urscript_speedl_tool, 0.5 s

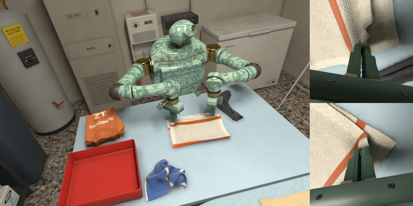R 17 736 813, 1 100 -6, -77 5 64, 3. L 240 736 834, 1 100 -7, 43 5 90, 5. Base. Camera 1584, -7 60 80, 99 12 0

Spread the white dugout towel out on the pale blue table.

speedl(in_tool([0.000, 0.002, 0.008, -0.01, -0.02, 0.00]), a=5) # right
rq_move(252) # right
speedl(in_tool([0.005, 0.006, 0.008, -0.01, 0.01, 0.00]), a=5) # left
rq_move(255) # left
set_base([0.000, 0.000, 0.000])
